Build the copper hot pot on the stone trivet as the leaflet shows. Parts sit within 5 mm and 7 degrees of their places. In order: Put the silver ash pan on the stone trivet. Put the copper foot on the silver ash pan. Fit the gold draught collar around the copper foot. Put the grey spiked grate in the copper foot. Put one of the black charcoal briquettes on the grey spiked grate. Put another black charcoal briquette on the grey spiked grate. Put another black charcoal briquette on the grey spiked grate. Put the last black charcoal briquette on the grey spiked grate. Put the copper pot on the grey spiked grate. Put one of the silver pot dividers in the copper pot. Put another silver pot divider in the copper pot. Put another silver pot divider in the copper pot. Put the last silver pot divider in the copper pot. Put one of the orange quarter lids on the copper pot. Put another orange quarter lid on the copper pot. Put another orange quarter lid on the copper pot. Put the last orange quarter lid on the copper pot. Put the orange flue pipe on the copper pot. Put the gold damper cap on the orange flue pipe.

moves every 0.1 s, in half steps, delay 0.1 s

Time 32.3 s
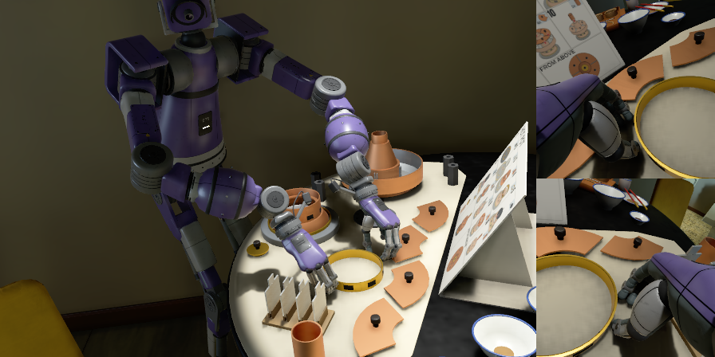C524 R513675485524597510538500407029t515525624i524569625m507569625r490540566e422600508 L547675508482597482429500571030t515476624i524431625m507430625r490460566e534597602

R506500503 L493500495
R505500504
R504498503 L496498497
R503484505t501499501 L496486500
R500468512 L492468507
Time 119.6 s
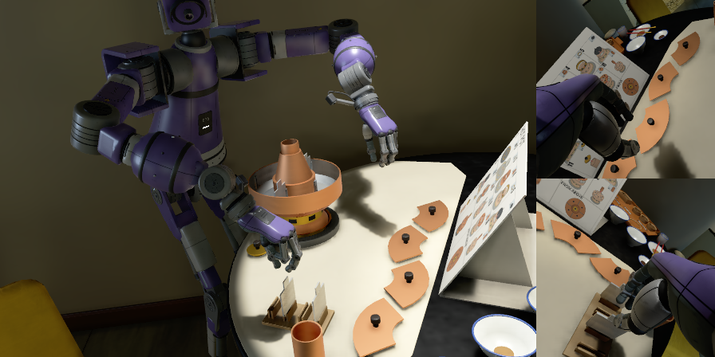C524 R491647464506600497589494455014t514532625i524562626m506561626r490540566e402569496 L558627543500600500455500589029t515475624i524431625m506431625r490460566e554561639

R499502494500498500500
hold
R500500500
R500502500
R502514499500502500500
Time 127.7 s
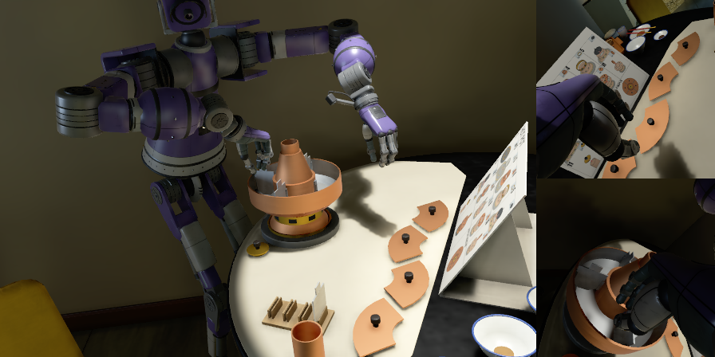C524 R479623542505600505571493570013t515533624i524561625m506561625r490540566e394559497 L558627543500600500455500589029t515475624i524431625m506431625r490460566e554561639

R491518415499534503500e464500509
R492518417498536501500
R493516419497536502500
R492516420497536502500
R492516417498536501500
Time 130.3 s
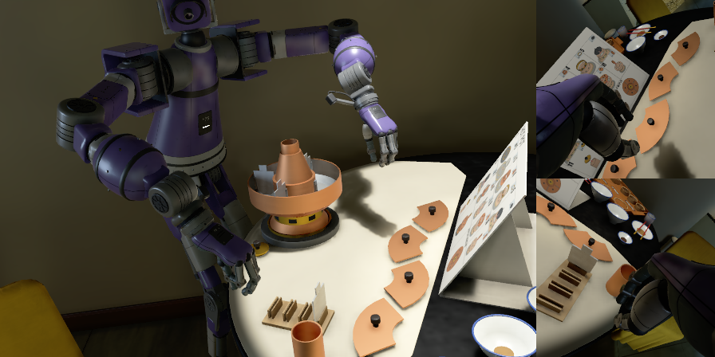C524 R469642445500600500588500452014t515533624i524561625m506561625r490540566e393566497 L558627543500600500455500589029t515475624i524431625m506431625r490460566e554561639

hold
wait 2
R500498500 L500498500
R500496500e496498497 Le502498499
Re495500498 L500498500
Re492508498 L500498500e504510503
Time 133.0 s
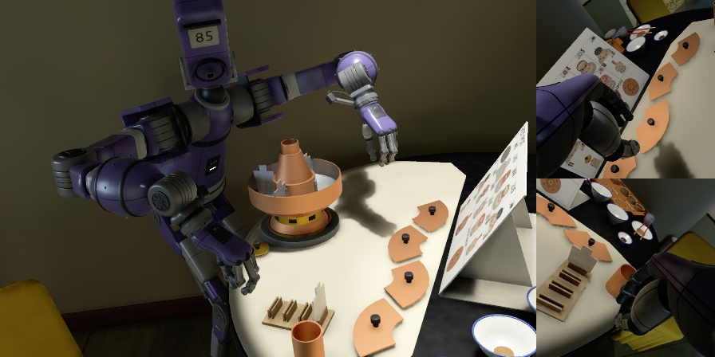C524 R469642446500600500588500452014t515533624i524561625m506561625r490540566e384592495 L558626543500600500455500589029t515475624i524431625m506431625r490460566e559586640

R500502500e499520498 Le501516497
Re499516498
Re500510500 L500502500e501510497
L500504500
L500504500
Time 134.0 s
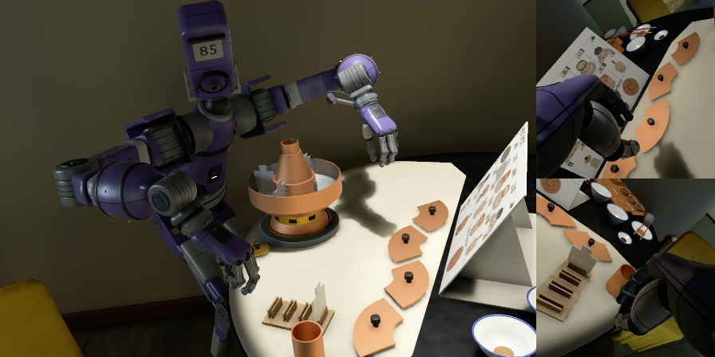C524 R470642446500600500588500452014t515533624i524561625m506561625r490540566e385597494 L559627544500600499455500589029t515475624i524431625m506431625r490460566e559590640

B495484538
B494479552
B493475560
B493472565
B493473564
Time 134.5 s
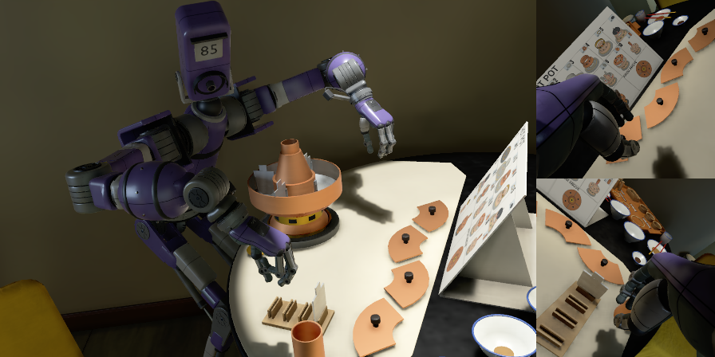C524 R489642449500600500595500468014t515533624i524561625m506561625r490540566e395597484 L560627561500600499440500580029t515475624i524431625m506431625r490460566e546590653

B493475558
B494480547
B496487532
B499495514
hold
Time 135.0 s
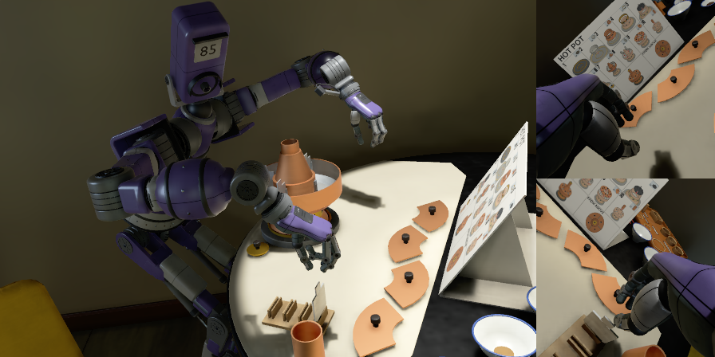C524 R508642456500600500599500485014t515533624i524561625m506561625r490540566e411597473 L558627578500600500427501568029t515475624i524431625m506431625r490460566e526591669

hold
hold
hold
hold
hold
R500504500499506498500 L509510492500496500500
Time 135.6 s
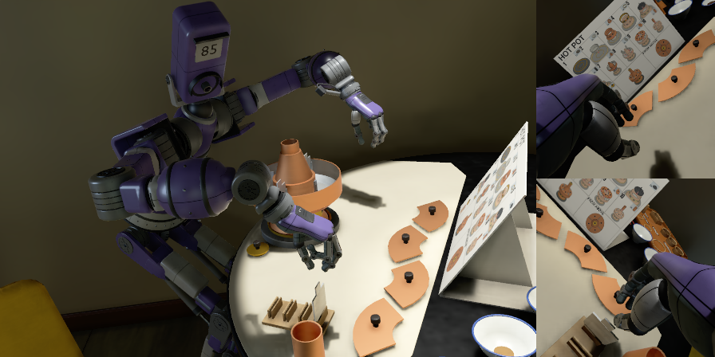C524 R508642456500600500599500485014t515533624i524561625m506561625r490540566e412597473 L558627578500600500427500569029t515475624i524431625m506431625r490460566e526590669

R497508499499512498500 L519522485500492500500
R495512498500520496500 L535536476500484500500
R495514498499528494500 L547546469500474500500
R495514498500528496500 L549550465500468500500
R496512497498524497500 L549550465500466500500
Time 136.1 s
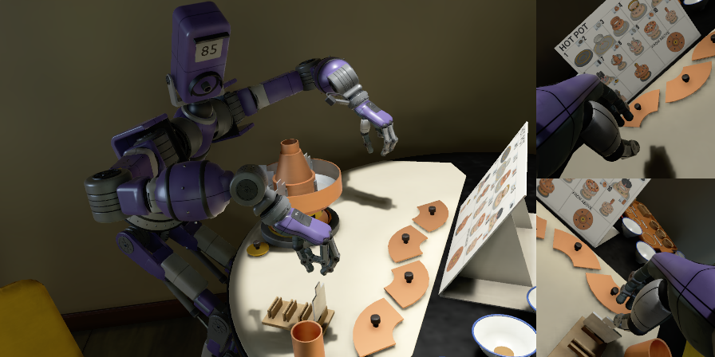C524 R507644456503600499595497470014t515533624i524561625m506561625r490540566e409598473 L565634573500600500419500559029t515475624i524431625m506431625r490460566e529593662

R497510499498518497500 L548550466499466498500e518508437
R497508499498514497500 L546548467499466498500
R497506499499508498500 L548546466501464497500
L548548466502464499500
L547548465500466500500
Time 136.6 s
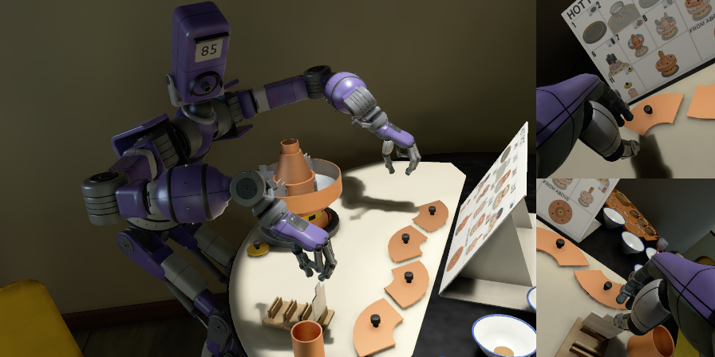C524 R507647455506600497589494456014t515533624i524561625m506561625r490540566e407599473 L580649563500600500404500527029t515475624i524431625m506431625r490460566e534598640

L548550466499466498500
L549550465499466498500
L549550465499470498500
L539540471499480498500
L524524482501488497500
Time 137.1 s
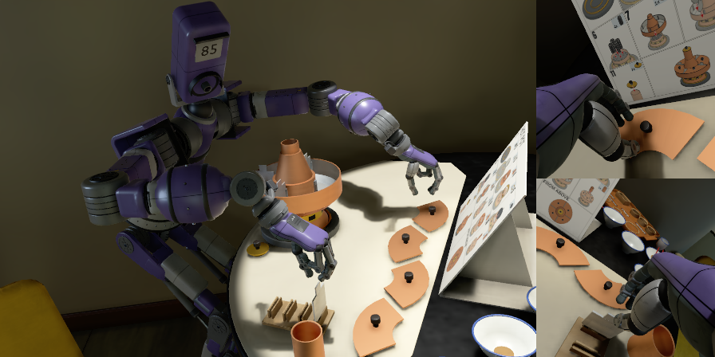C524 R507647455506600497589494456014t515533624i524561625m506561625r490540566e407599473 L593662554499600500400499497029t515475624i524431625m506431625r490460566e532606619

L511510491
L503504498
hold
hold
hold
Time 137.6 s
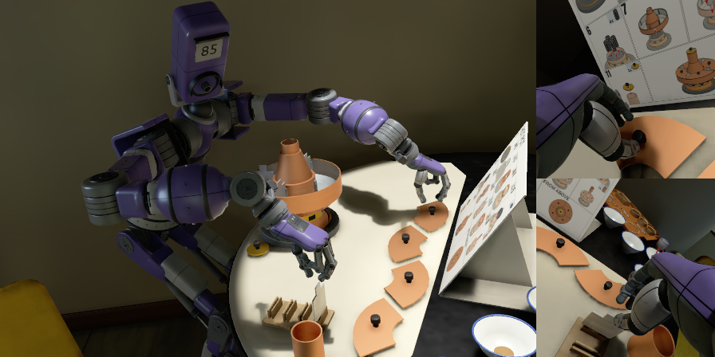C524 R507647455506600497589494456014t515533624i524561625m506561625r490540566e407599473 L595665552500600500400500493029t515475624i524431625m506431625r490460566e531607615

hold
hold
R498502501
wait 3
R500514500
R500528500
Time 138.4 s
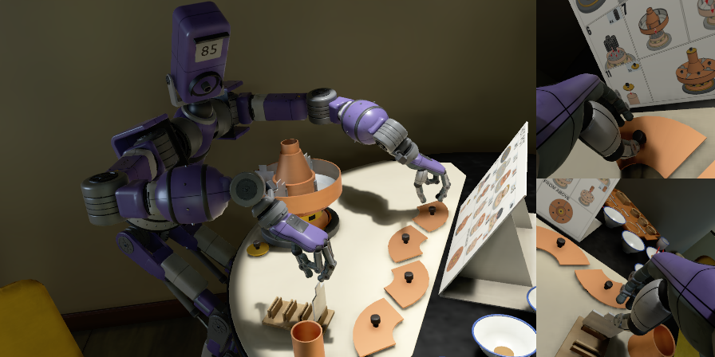C524 R506647456506600497589494456014t515533624i524561625m506561625r490540566e407600473 L595664552501600500400501493029t515475624i524431625m506431625r490460566e531607616

R500534500
R500532500t500503500i500497500m500498500
R500522500t500505500i500495500m500495500
R500508500i500495500
R500502500t500505500i500495500m500495500
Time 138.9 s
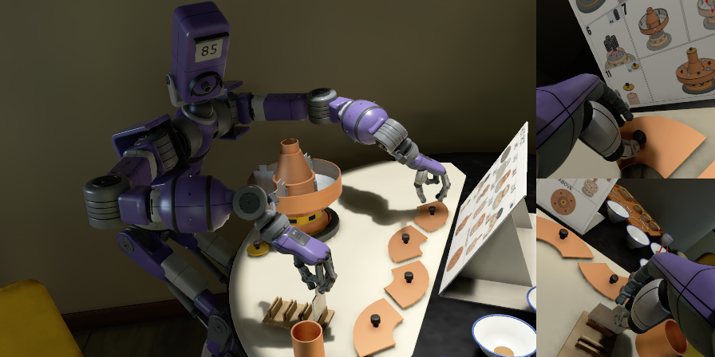C524 R506655455506600497589494456006t515536624i524557625m506557625r490540566e407602473 L595664552501600500400501493029t515475624i524431625m506431625r490460566e531607616

Rt500504500i500495500m500495500
Rt500504500i500495500m500495500
Rt500501500i500499500m500500499
Rt501506498i499498499m500499499r500500499
R500498500t501511496i499496498m500497498r500500497
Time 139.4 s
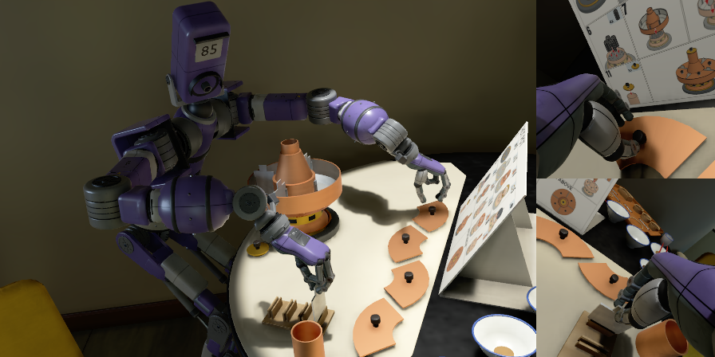C524 R506655456506600497589494456001t515538625i524554626m506554625r490540566e407602473 L595664552501600500400501493029t515475624i524431625m506431625r490460566e531607616

R500484500t501512496i498495498m500495498
R501466502t501510496i499494497r500500497
R502448508t501511496i498493497m499494497r500500497e501480502 L500500500e500502500
R504438519500498500500 Le499492498
R507440542501488502500i499494498r500500497
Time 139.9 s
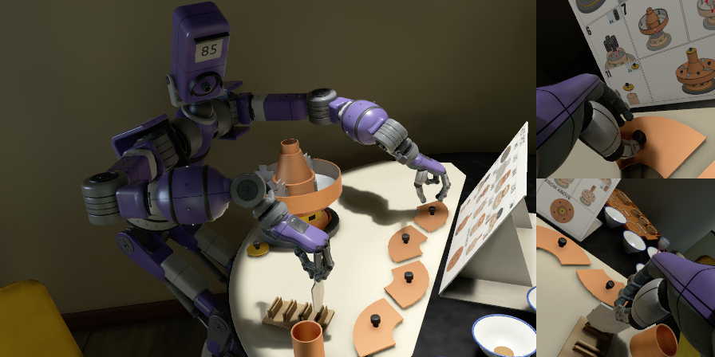C524 R507645458506600497590494456000t515540624i523553625m506554625r490540561e407598473 L595665552500600500400500493029t515475624i524431625m506431625r490460566e531607615

R511448565501476502500
R514454577500468500500m500495498r500501497
R515460579500466500500
R514464575500464500500
R512464571500462500500r500501498
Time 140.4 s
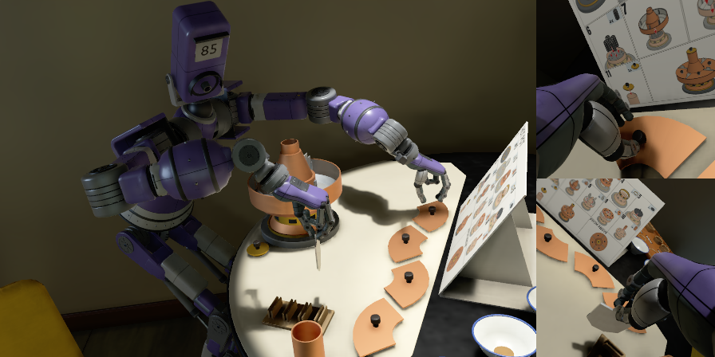C524 R510632477506600499598494483000t515540624i524553625m506554625r490541557e410595473 L595665552500600500400501493029t515475624i524431625m506431625r490460566e531606615

R511464569500462500500
R513464568503464501500
R512466567503464501500e525478504
R513468564500464500500
R513466564500464500500
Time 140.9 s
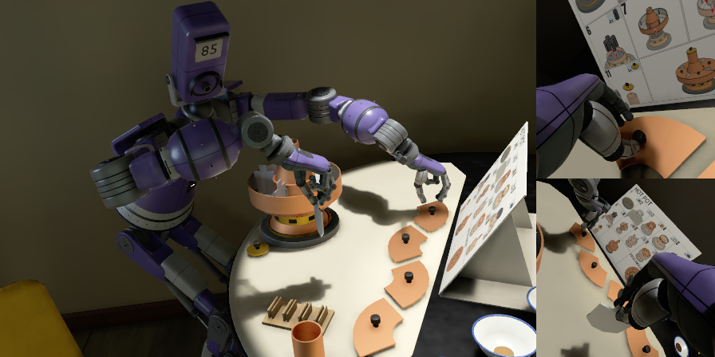C524 R513624494506600501599494516000t515540624i524553625m506554625r490542556e415591474 L595665552500600500400500493029t515475624i524431625m506431625r490460566e531607615

R510468563502464499500
R511468565502462499500
R513468564500462500500
R513468564500464500500
R511468565500464500500e545480514
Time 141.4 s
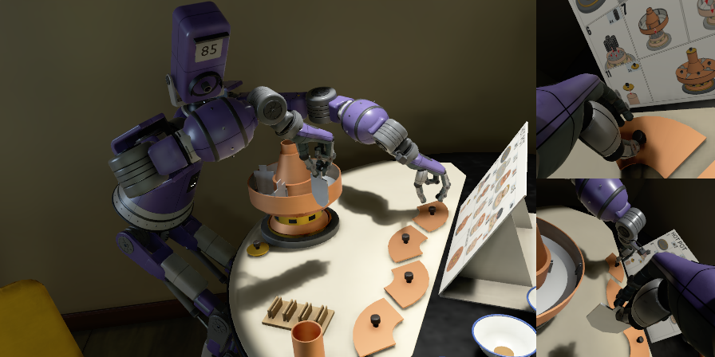C524 R517615512505600502587494549000t515540624i524553625m506554625r490542556e425587475 L595665552501600500400501493029t515475624i524431625m506431625r490460566e531607615

R511470569500462500500e549476518
R513472568500464500500
R512480571500464500500
R513492573503464501500
R515502576503466501500
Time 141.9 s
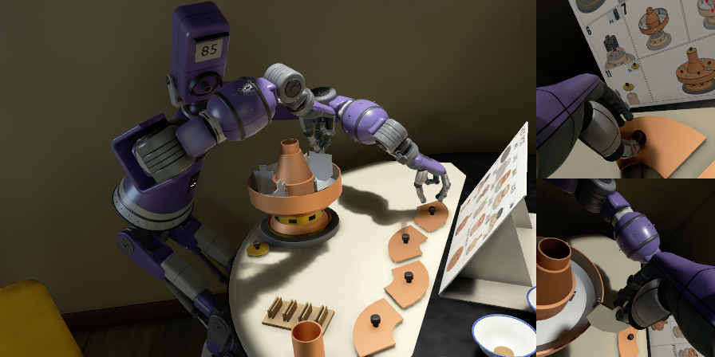C524 R520608534504600505562494578000t515540624i524553625m506554625r490542556e442583482 L595665552501600500400501493029t515475624i524431625m506431625r490460566e531607615

R516512581500466500500e554498527
R511528569500474500500
R508540551500484500500
R504546528
R501542511
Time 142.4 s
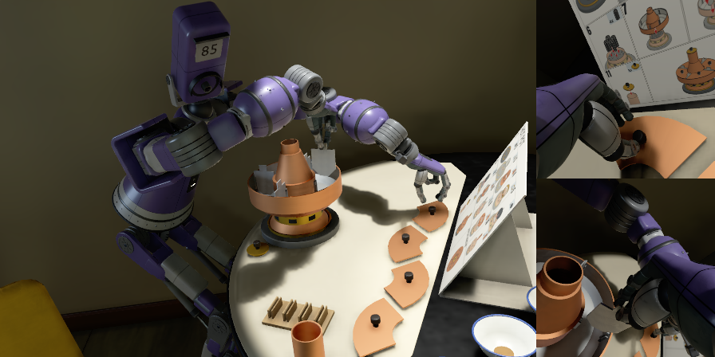C524 R523614550502600505544494589000t515540624i524553625m506554625r490542556e452584486 L595665552501600500400501493029t515475624i524431625m506431625r490460566e531607615

R501524502
hold
hold
hold
hold
